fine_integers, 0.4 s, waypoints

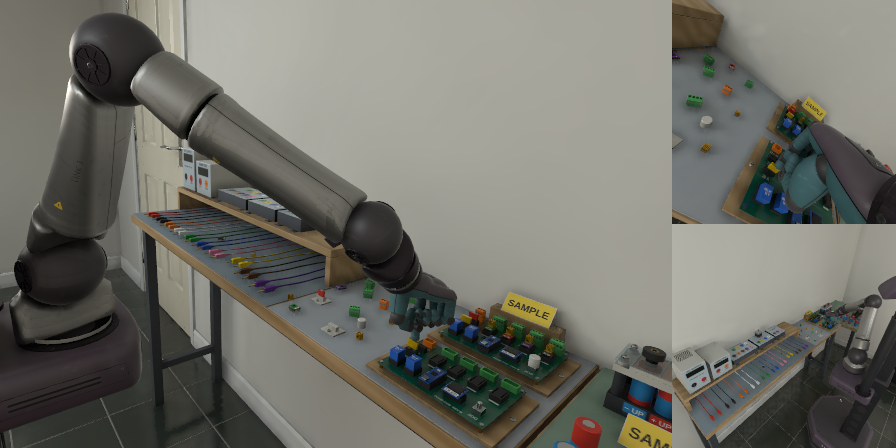R 470 -375 54, 13 0 -99, 99 0 13, 0, tips 21 44 81, 17 48 125, 6 44 74, -10 40 66, -23 39 60. Base. Camera -24 -720 375, 65 72 -24, 75 -66 6
46950,-37454,5393,21569,21568,1384,0,2093,4397,8070,1733,4849,12474,626,4402,7449,-988,4029,6626,-2266,3906,5976,0,0,0

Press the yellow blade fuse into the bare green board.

46859,-37391,4919,21629,21627,1368,0,2086,4388,8063,1737,4728,12467,629,4401,7438,-1004,3969,6615,-2217,3902,6048,3,-1,-1
